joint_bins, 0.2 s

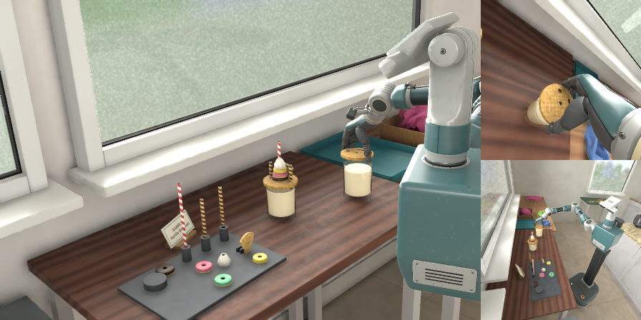R joints 61 111 -71 95 78 -48 31, 362 -651 148, -2 -3 -100, 80 -61 0, 93, tips 15 -6 124, 21 104 125, 4 102 125, -12 98 121, -28 97 106. Torso joints 660. Base. Camera -36 1010 816, 40 -84 -37, -91 -41 -6

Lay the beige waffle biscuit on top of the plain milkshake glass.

128 128 128 128 128 128 128 205 128 129 128 128 127 128 128 127 128 128 128 128 127 128 129 128 128 128 128
